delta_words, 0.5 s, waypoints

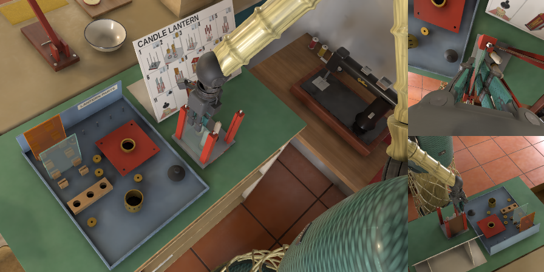R 130 872 580, -1 100 0, 70 1 71, 15. Base. Camera 1056, 14 85 51, 99 -17 0

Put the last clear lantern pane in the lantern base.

R left 79 up 49 near 21 ccw 18 B500500500
